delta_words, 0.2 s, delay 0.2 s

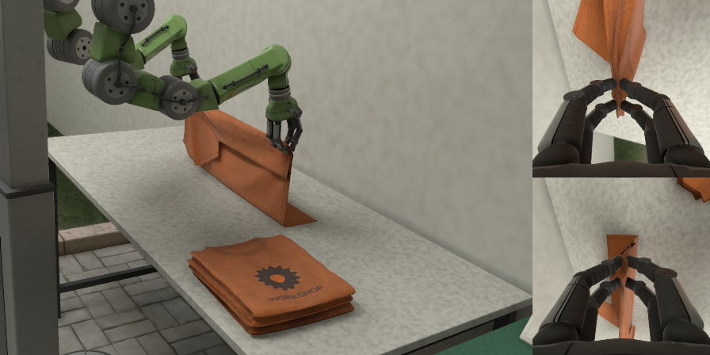R 101 524 1739, 21 97 14, -80 26 -54, 1, tips 18 -4 147, 18 13 147, -18 10 147, -18 -7 147. L -234 525 2246, 21 97 14, -81 26 -53, 2, tips 19 4 147, 18 -15 147, -18 -12 147, -18 6 147. Base. Camera 775, 3 34 94, 100 -8 0

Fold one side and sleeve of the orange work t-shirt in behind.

R left 27 down 30 near 18 close 1t500528482i500461475m500461474r500537474 L left 27 down 30 near 17 close 2t500474483i500539477m500538475r500463475
